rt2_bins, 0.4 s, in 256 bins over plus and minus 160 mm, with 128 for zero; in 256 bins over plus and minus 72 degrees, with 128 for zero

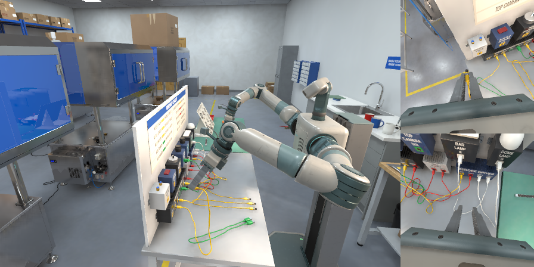R 574 -303 1056, 34 0 -94, 0 -100 0, 30. L 651 497 1156, 53 0 -85, -20 -97 -12, 12. Base. Camera 542 1183 1623, 11 -93 -35, -99 -12 0

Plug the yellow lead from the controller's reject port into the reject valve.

0 128 128 128 128 128 128 195 145 90 69 120 123 138 254 128 128 128
